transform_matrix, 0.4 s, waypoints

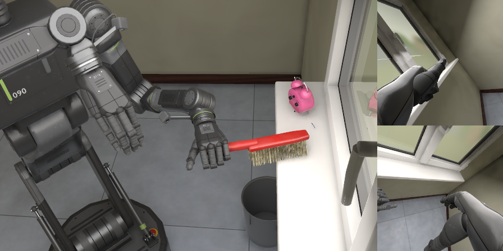R 431 74 269, 0 0 -100, 100 0 0, 96, tips 15 -12 123, 21 106 124, 4 106 125, -13 107 122, -28 104 102. L 489 238 20, 61 -33 -72, -65 33 -69, 0, tips 65 -95 80, 22 -43 66, 5 -39 64, -12 -39 65, -28 -42 70. Camera 1033 -142 867, -60 37 -70, 61 79 -10
right matrix: 0.000 1.000 -0.002 0.431 1.000 0.000 -0.002 0.074 -0.002 -0.002 -1.000 0.269; gripper: 0.096; thumb: 0.015 -0.012 0.123; index: 0.021 0.106 0.124; middle: 0.004 0.106 0.125; ring: -0.013 0.107 0.122; little: -0.028 0.104 0.102
left matrix: -0.465 -0.646 0.605 0.489 -0.885 0.329 -0.329 0.238 0.013 -0.689 -0.725 0.020; gripper: 0.000; thumb: 0.065 -0.095 0.080; index: 0.022 -0.043 0.066; middle: 0.005 -0.039 0.064; ring: -0.012 -0.039 0.065; little: -0.028 -0.042 0.070

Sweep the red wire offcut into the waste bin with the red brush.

right matrix: 0.000 1.000 -0.001 0.431 1.000 0.000 -0.001 0.073 -0.001 -0.001 -1.000 0.269
left matrix: -0.438 -0.658 0.613 0.454 -0.899 0.315 -0.305 0.256 0.008 -0.684 -0.729 0.021; thumb: 0.064 -0.095 0.080; index: 0.022 -0.044 0.063; middle: 0.006 -0.042 0.061; ring: -0.012 -0.041 0.062; little: -0.028 -0.042 0.068
